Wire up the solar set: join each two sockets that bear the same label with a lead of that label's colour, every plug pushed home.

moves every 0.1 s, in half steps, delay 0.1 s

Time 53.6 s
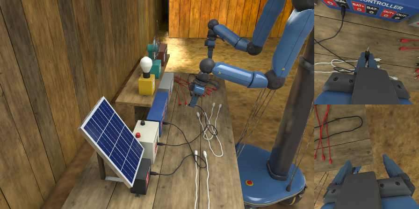C531 R593655678500600500517500599094e651621630 L543666528476597504517500598012e635622514

L464516482
L446526474
L433530467
L437526468
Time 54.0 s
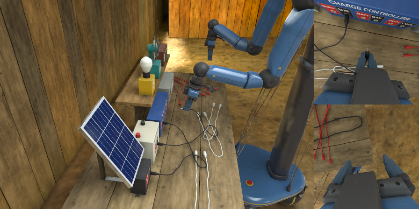C531 R593655678500600500517500599094e651621630 L534670523476597504517500598012e629621515

L451520476500498500500
L469512484
L484506492
hold
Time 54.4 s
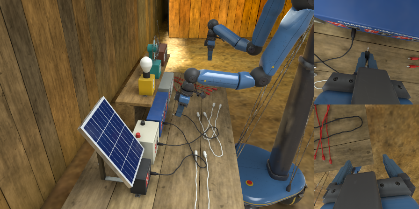C531 R593655678500600500517500599094e651621630 L524675518477597504517500599012e618618514

hold
hold
hold
hold
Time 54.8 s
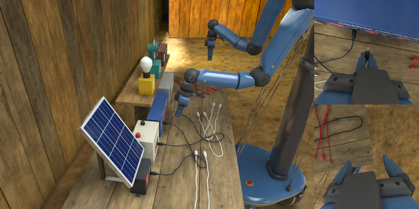C531 R593655678500600500517500599094e651621630 L524675518476597504517500599012e618618514

L495510519
L488520538
L485524548
L480524548
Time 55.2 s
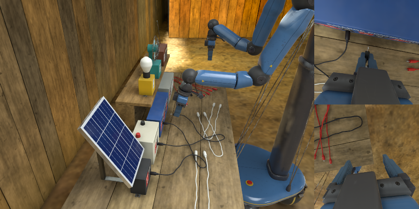C531 R593655678500600500517500599094e651621630 L522678524477597504516500599012e616618515

L478518537
L477508521
L479502509
L482500504
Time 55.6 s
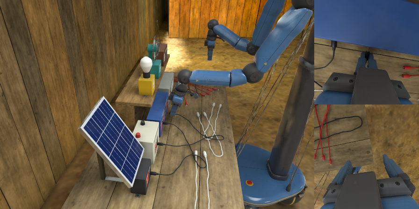C531 R593655678500600500517500599094e651621630 L517681531476597504517500599012e610615518

L482500504
L480498503
L480498503
hold
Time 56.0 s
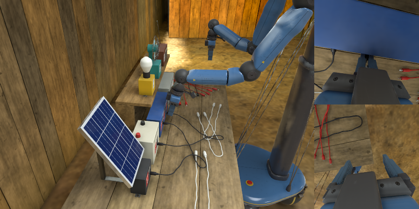C531 R593655678500600500517500599094e651621630 L514681531477597504517500599012e606613518

hold
hold
L484498503
L475494504
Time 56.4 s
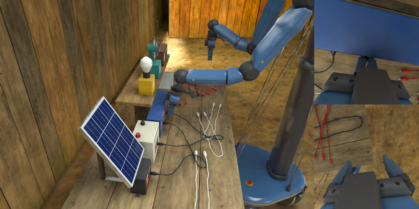C531 R593655678500600500517500599094e651621630 L513681531477597504517500599012e605613518

L466492505500500504500
L462492505
L468492505
L471494504
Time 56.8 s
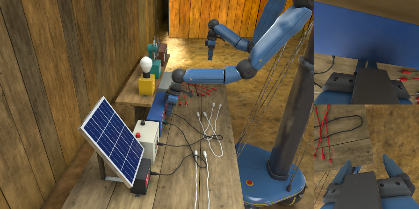C531 R593655678500600500517500599094e651621630 L512681532479598504517500599012e602611519

L487496501
L501498498
L504498500
L504498500
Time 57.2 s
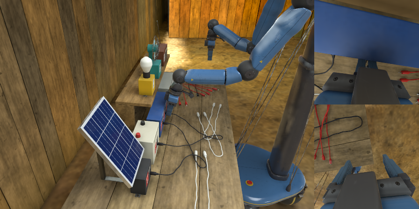C531 R592655678500600500517500599094e651621630 L512681532477597504517500599012e604612519

hold
hold
L502498501 B500500500
hold
hold
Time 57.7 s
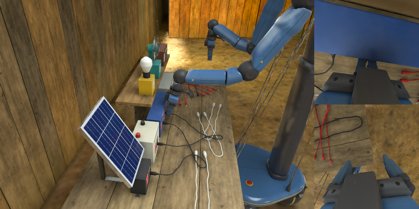C531 R593655678500600500517500599094e651621630 L512681532476597504517500599012e605613519

hold
hold
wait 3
R501500498499498502460 L502498501500500500516
R499502487501488509460
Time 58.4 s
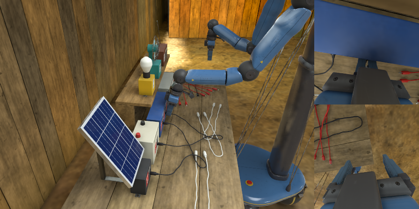C531 R592655678500600500517500599094e651621630 L512681532476597504516500599012e605613519

R499504474503476516460
R499508461501464509500
R500510453500454500460
R500510453501448498462
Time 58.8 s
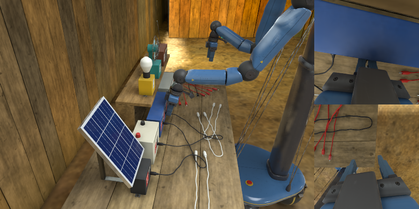C531 R592657671493600500495500600058e656622626 L512681532476597504516500599019e605613519

R500510455501446498500
R498510459498446499500
R498508459497446501500 L501496498
R500508460499448504500 L505476498
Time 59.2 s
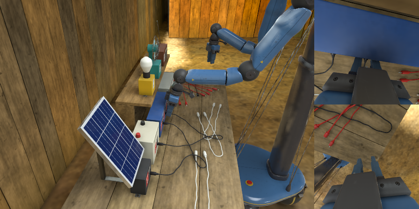C531 R592659662495600497455500589027e659623622 L512681532476597504517500599028e605613519

R499508461496448505500 L516454497
R499508461494446504500 L537436497501500503500
R501508464496446505500 L562430495502500507500
R501506464497448503500 L581444496501502509500
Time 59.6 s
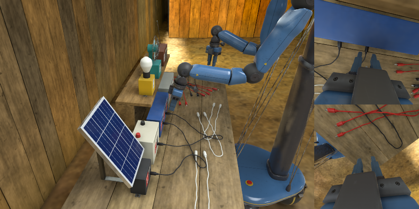C531 R592661653494599492422500563027e663623620 L518670531474596505516500599028e611616518

R501506464495448502500 L593464496502502511500
R501508462495446502500 L581480496503500510500
R501508462495446502500 L559492496500500504500
R501508464498446499500 L530498498499500502500
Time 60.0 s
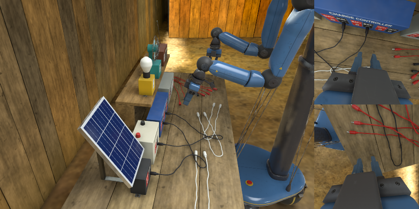C531 R592663645496599487404500526027e664623619 L536662530467594506517500599028e631622515

R499508468503448499500
R497508467504448501500
R500510466502446501500
R502510465502446501500
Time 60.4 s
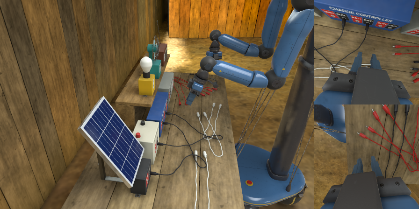C531 R592665637502599488401500485027e665623619 L538663530466594506517500599028e636622515

R501512464504448501500
R501514462500448500500
R501516462496448499500
R500522460493448495500 L500500500
